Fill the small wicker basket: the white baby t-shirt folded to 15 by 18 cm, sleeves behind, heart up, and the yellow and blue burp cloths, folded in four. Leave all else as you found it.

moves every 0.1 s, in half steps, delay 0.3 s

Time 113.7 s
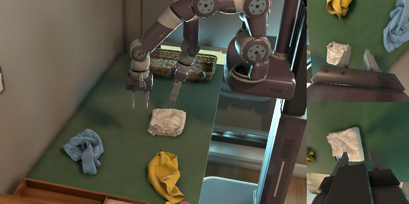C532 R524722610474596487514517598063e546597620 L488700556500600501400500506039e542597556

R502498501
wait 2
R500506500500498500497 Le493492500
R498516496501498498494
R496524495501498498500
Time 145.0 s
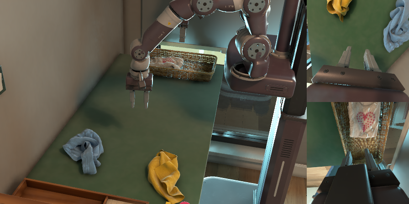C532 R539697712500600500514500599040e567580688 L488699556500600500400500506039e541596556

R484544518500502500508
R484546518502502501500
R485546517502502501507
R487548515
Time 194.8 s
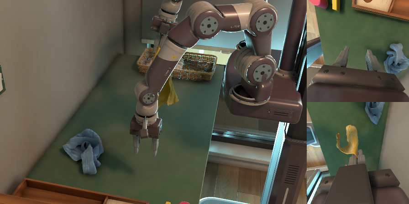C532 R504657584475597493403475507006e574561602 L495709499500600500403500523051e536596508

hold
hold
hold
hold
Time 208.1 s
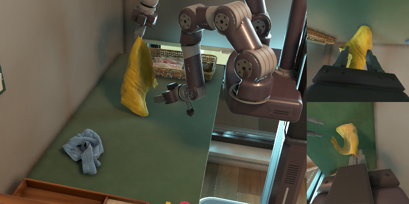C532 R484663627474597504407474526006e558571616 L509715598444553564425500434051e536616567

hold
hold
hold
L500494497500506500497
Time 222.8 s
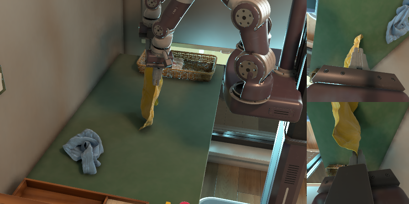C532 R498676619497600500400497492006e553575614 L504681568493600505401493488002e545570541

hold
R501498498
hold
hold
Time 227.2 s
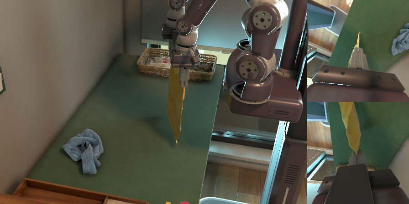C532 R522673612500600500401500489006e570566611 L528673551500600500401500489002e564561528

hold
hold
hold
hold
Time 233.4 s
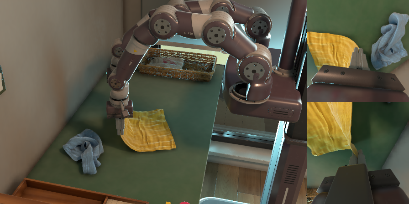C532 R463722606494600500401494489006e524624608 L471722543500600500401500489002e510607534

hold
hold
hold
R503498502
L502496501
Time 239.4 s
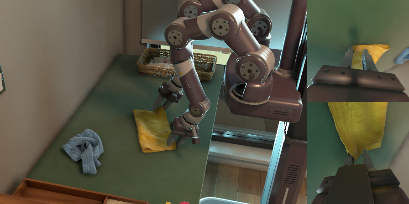C532 R508741612450587501414451482030e536621611 L522740550464591520407468479030e524622548

R512494501500500500504 L509496501
R519488501500500500506 L518488503501500498503
R520478502 L518476503
R520468502501500496500 L510466503500500497500
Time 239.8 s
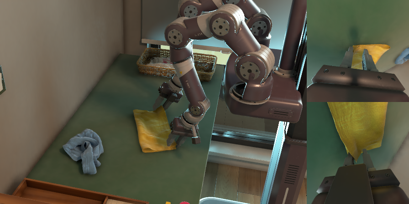C532 R508741612450587501414451482030e536621611 L522740550464591520407469479030e524622548

R516460502500500493500 L507462500498500496500
R509458501500500490500 L504460498497500493500
R507458500501500488500 L502458497496500492500
R507460500501500488500 L501458498494500491503
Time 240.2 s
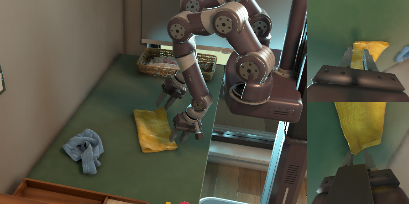C532 R512735612452588501414453482036e538616612 L525734550466592520407470479033e526617549

R507458500499500487500 L503458500494500491500
R507460500499500487500 L503460500496500492500
R506468499500500490500 L503468500495500494500
R503476500500500493500 L503476500496500495500
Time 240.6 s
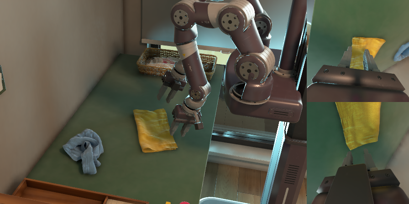C532 R514727613459591501410460482036e540606612 L525726550472595517405475480036e528605548

R502486501 L503486500
hold
hold
hold
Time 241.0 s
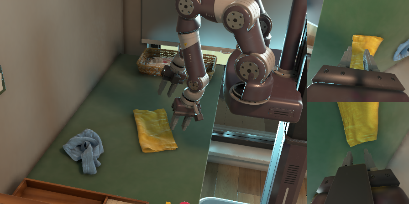C532 R514720613466594501408466482036e543597612 L525719550476596514404479481036e531596547

hold
R500502500497510498500 L493500503498508499500
R498504499494520495500 L484498508494514498500
R497506500491528491500 L475498514492520497500
R498508503490532490500 L471500516491524496500
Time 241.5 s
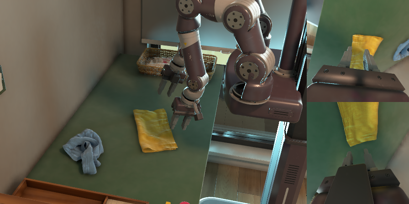C532 R514720613466594501407467483036e544597612 L525719550477596514404479481036e531595546

R496508502489536492500 L467500518491526496500
R497508500489536492500 L469498519491528496500
R497508500490536490500 L470498520491530496500
R498508503490536490500 L469498522491530496500
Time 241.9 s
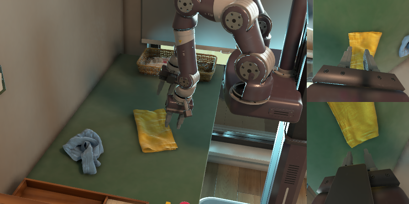C532 R513722613472596502404472506036e542598612 L519719553481598511402481498036e530594546

R498508503491536491500 L468498524491530496500
R499510502493536490500 L467498525492530497500
R498510499491538491500 L467500525492532497500
R498510499493538493500 L467500528492534497500
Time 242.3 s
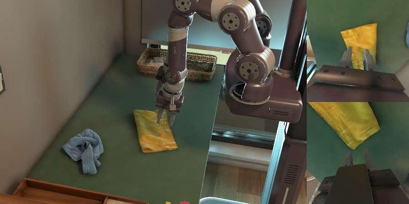C532 R512724614478598501407479530036e540599612 L513719557486599509403485518036e528594548

R499510502493536493500 L468498531494534495500
R499510502494536491500 L469498532495536496500
R500510500496536492500 L468500534495536496500
R500512500497536493500 L467502535495536496500
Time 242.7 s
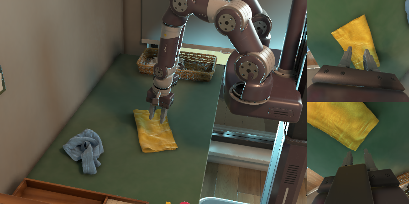C532 R512727614486599501420488559036e539602612 L505719564492600505411491545036e527595550

R501512498497536493500 L469504536497538498500
R500510500497534493500 L471506540497538498500
R501510498499532494500 L472508542497538498500
R501510498498532496500 L471510543498540499500
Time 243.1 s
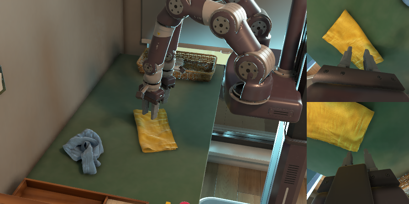C532 R511730614492600500439495579036e535604613 L498720571496600502426496568036e524598554

R501512498496530495500 L474512543498538499500
R501514498496528495500 L476514547498538499500
R502520497495526494500 L476516550498538499500
R500524497494524495500 L479516546500538500500
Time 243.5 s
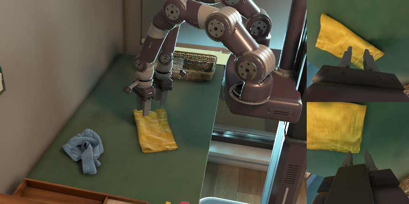C532 R511732614496600500459498591036e533607613 L491722581499600501449498586036e522605558

R502522497492520497500 L483514537500530500500
R502518497496514499500 L487510528500522500500
R502508497498508499500 L497504515502512501500
hold
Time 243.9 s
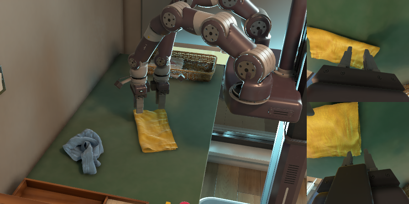C532 R511736614500600497476503597036e531612614 L487725590500600500472500596036e521613563

R501498498
L501498498
hold
hold
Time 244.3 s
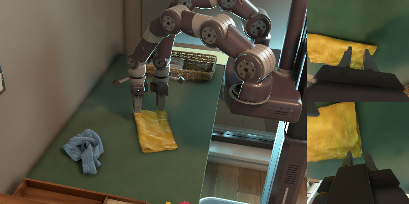C532 R511739613501600495483505598036e531614615 L485727594500600500483500599036e521617565

L501498498
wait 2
R503502500 L501498498
R503508500
R501512498
R501514498
R500512500
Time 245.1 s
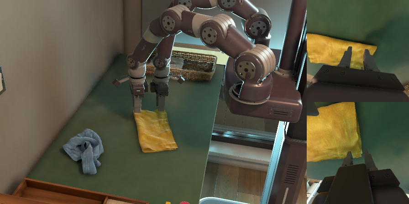C532 R511739613501600495482505598036e531615615 L485727594500600500482500598036e521617565

R500508500
R501504498 L501498498
hold
hold
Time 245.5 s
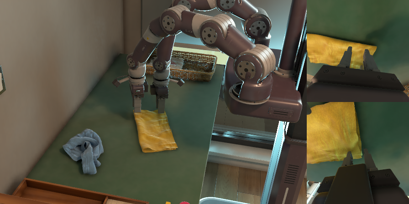C532 R511742613501600495482505598036e530618615 L485727594500600500482500598036e521617565

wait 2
R503500500
R503502500
R500502500
R500500500
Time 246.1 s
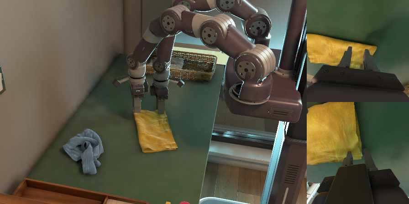C532 R511743613501600495483505598036e530618615 L485727594500600500482500598036e520617565

hold
hold
R501502498
R501504498
hold
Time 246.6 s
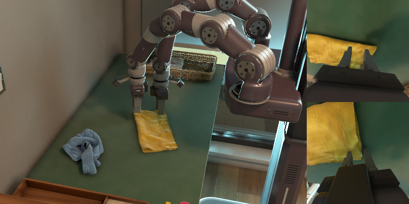C532 R511744614501600495483505598036e530619615 L485727594500600500482500598036e520617565

hold
hold
R503502500
R503504500
hold
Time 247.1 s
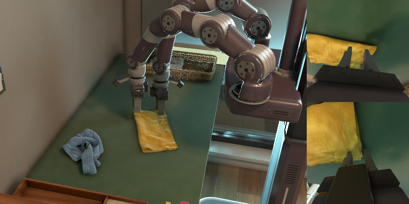C532 R511745613501600495483505598036e530620615 L485727594500600500482500598036e520617565

hold
R502502497500500500493
R504502495500500500486
R503502492
R503502492502500501490
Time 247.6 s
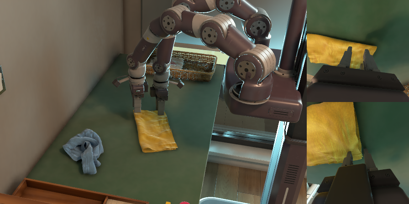C532 R511745613501600495482505598036e530620615 L485727594500600500482500598036e520617565

R505502494500500500490
R505504494500500500493
R504504491500500500495
R503504492500500500495
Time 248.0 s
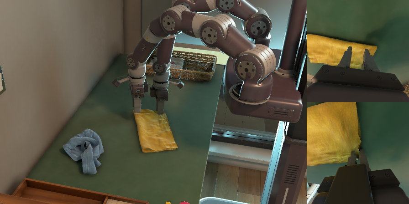C532 R511745612501600495482505598013e530620614 L485727594500600500482500598036e520617565

R503504492
R506504492
R505504494
hold
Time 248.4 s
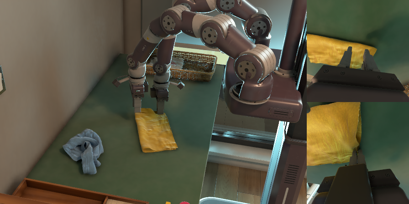C532 R511745611501600495482505598005e530620613 L485727594500600500482500598036e520617565

hold
R504496498506500499500 L502500501
R503488500510500503500 L500500503
R501488498509500511500 L499500504
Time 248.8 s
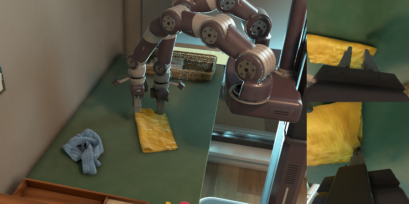C532 R511745611501600495482505598003e530620613 L485727594500600500482500598036e520617565

R501492498503500520500 L500500507
R503496500501500523500 L501502508
R503496500501500523500 L501502508
R501496498498500520500 L501504516497500500500
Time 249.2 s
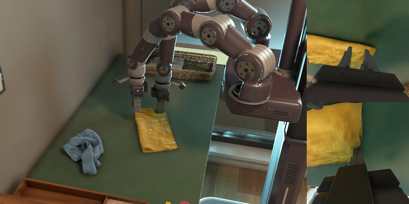C532 R511743611495600500482499598003e529617611 L484727595500600500482500598036e520618565

R503496500493500520500 L504506522496500499500
R503496500491500516500 L507510527496500499500
R503496500491500513500 L508510530496500499500
R501498498492502511500 L508512530496500499500
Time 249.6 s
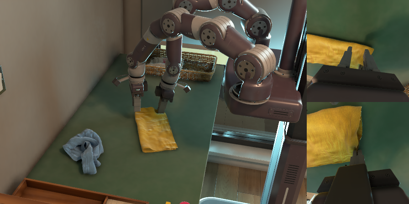C532 R511743611480598499483498598003e531617611 L484728598500600499482501598036e521620567

R501498498494502508500 L506516529
R501498498498500506500 L503520527
L502522524500500500500
R501498498500500500500 L501518518
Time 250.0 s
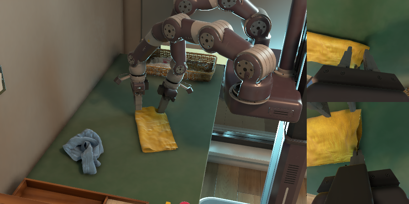C532 R511742611470595493484502599003e532617614 L486731605501600495483505598036e523626571

L501514513
L501508506
hold
hold
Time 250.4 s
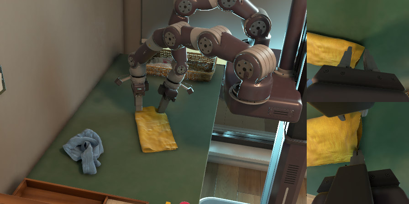C532 R511742611469595492483503599003e532618615 L486736609501600494483506598036e524635574

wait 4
R500498497
hold
hold
hold
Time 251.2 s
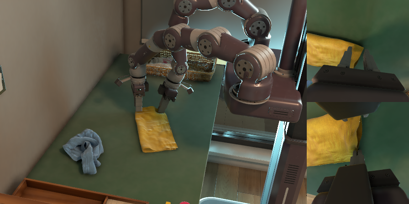C532 R511742611469595492483503599003e532618615 L486736610501600495483505598036e524637574

hold
L503502500
L503508500
L503514500
L500516500
L503518500
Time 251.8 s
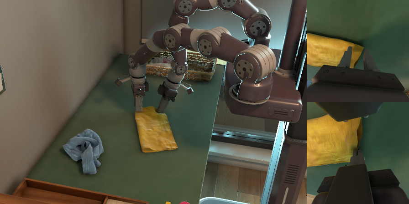C532 R511742611469595492483503599003e532618615 L486737610501600495483505598036e524637574

L503516500
L503514500
L500508500
L501504498
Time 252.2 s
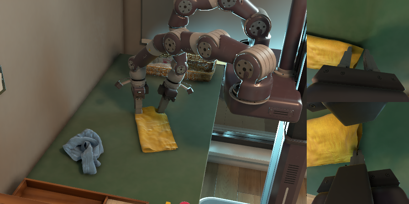C532 R511742611469595492483503599003e532618615 L486740610501600495483505598036e524641574

L501500498
hold
hold
hold
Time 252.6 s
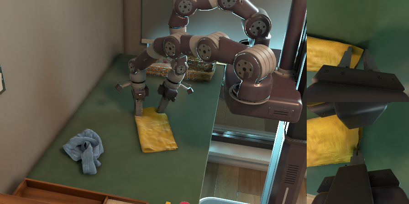C532 R511742611469595492483503599003e532618615 L486743611501600495483505598036e524644574

hold
hold
L502496497
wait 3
L503502500
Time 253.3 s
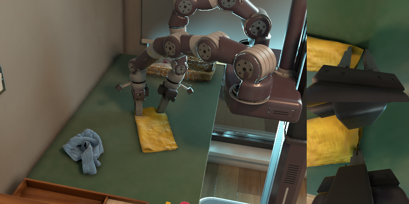C532 R511742611469595492483503599003e532618615 L486743611501600495483505598036e524644574

L503504500
hold
hold
hold
L502502497
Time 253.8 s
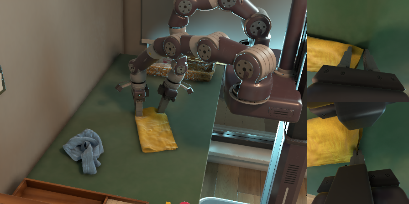C532 R511742611469595492483503599003e532618615 L486744611501600495483505598036e524645574

L502504497
hold
R501500498
hold
hold
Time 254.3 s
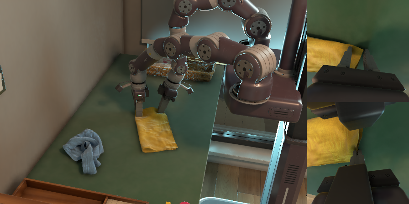C532 R511742611469595492483503599003e532618615 L486744611501600495483505598035e524645574

L501502496500500500493
L503502492500500500486
L503502492
L503502492499500502490
L503502490499500502490
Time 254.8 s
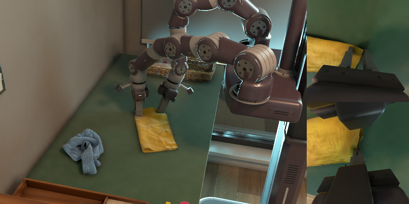C532 R511742611469595492483503599003e532618615 L486744611501600495483505598029e524645574

L503504492500500500495
L504504491
L503504492500500500495
L504504491
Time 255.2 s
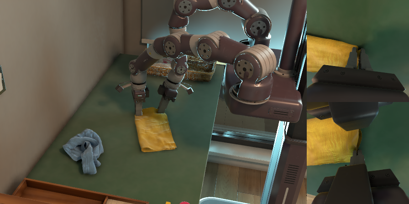C532 R511742611469595492483503599003e532618615 L486744609500600495483505598012e524643574

L504504491
hold
L503504492
hold
